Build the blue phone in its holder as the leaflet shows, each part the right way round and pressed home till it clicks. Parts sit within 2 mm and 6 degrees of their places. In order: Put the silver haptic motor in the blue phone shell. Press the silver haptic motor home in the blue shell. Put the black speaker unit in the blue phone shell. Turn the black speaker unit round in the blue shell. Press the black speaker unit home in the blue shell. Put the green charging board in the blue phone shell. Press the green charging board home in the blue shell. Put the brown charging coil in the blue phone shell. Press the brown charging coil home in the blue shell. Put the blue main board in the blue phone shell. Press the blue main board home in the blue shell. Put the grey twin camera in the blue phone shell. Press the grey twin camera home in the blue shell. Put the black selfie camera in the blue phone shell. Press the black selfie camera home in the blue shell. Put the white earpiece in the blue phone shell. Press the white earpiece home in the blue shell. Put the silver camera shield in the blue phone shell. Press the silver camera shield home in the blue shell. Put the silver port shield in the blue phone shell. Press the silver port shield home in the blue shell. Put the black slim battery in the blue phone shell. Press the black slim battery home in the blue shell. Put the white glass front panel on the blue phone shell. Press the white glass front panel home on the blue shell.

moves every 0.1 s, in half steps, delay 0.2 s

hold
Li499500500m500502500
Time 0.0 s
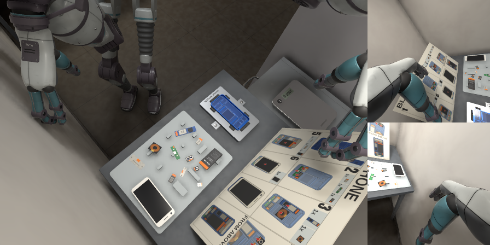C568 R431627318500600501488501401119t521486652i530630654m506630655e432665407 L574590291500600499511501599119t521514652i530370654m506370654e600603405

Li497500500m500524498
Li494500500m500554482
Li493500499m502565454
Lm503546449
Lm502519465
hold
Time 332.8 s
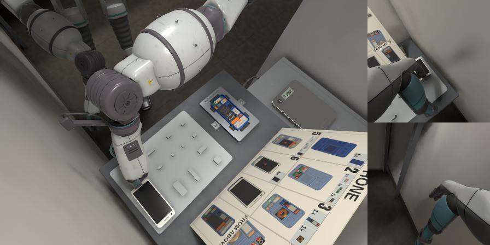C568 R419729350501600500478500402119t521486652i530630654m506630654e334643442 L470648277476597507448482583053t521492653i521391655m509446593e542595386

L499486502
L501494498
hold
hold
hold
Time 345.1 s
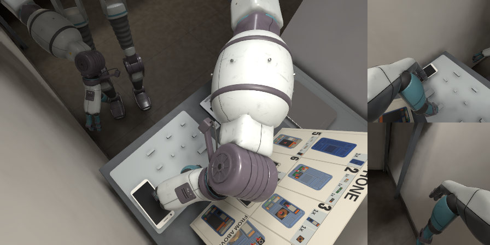C568 R419729350501600500478500402119t521486652i530630654m506630655e334643442 L506645266507597524584481552053t521492653i521391654m509446593e541577373

L537452473
L547444468
L553438462e487448464
L551440465
L542452472
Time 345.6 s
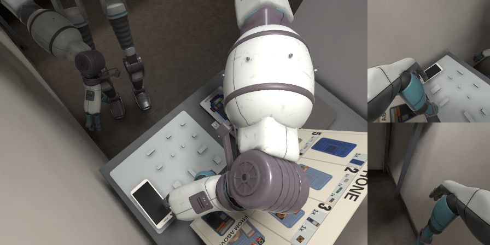C568 R419729350500600500478500402119t521486652i530630654m506630655e334643442 L515633259507597524584481552053t521492653i521391654m509446593e539570367

L530468481
L518482490
hold
hold
hold
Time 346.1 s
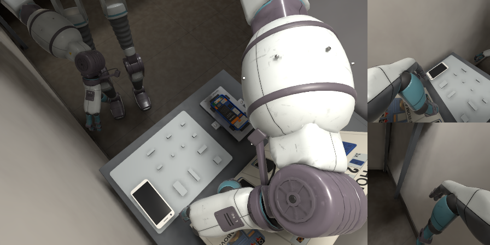C568 R419729350501600500478500402119t521486652i530630654m506630655e334643442 L522626255507597524584481552053t521492653i521391654m509446593e537563363

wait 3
L489514507
L476532513
L463552522
L456560527
L452562530
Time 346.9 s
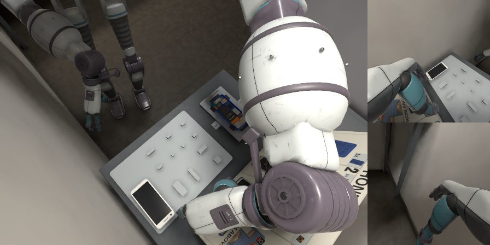C568 R419729350501600500478500402119t521486652i530630654m506630655e334643442 L518630257507597524584481552053t521492653i521391654m509446593e538567365

L453560528e507536523
L464548521e504526516
L475532515e503518511
L488520509e501512505
hold
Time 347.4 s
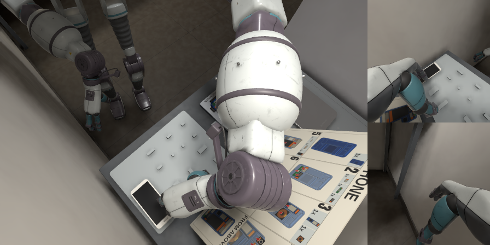C568 R419729350501600500478500402119t521486652i530630654m506630654e334643442 L508644263507597524583481552053t521492653i521391654m509446593e539576370

L500500500
hold
hold
hold
hold
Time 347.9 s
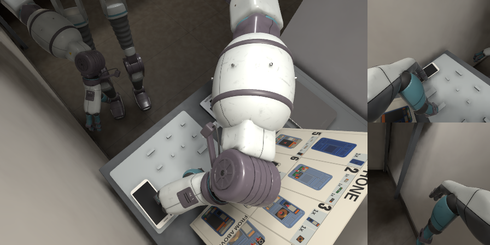C568 R419729350501600500478500402119t521486652i530630654m506630654e334643442 L507645264507597524584481552053t521492653i521391654m509446593e540576371

L497514505
L493526508
L491534511
L493528508
L497520505
L499514502
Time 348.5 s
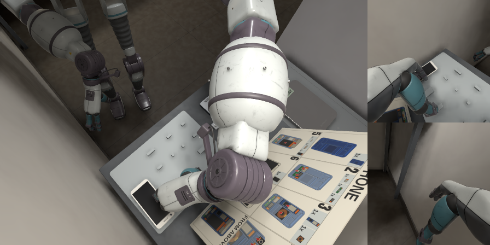C568 R419729350501600500478500402119t521486652i530630654m506630654e334643442 L506651266507597524584481552053t521492653i521391654m509446593e539579372

L499508497
L498506496i500500501
L496506495i500500501
L498504496
L500500500i500497500
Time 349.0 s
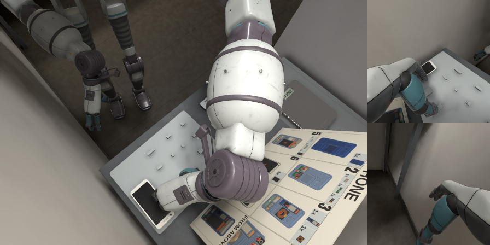C568 R419729350501600500478500402119t521486652i530630654m506630655e334643442 L505652265507597524584482552051t521492653i522394655m509446593e538580372

L502494501
L502480501i500495499
L500466500i500498500
L502462501
L502472501i500501500
